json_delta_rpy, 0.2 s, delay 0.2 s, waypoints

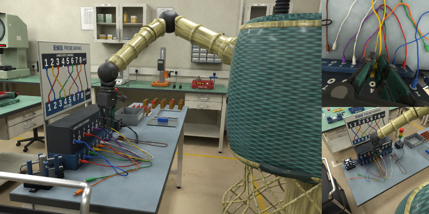R 706 -66 158, 5 -1 -100, 18 98 0, 11. Base. Camera 256 945 492, 19 -95 -22, -98 -21 3

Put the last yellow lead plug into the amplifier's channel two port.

{"arm": {"position": {"x": 35.9, "y": 81.6, "z": -11.2}, "rotation": {"roll": 0.2, "pitch": -0.2, "yaw": 11.9}, "grip": 0.00}}
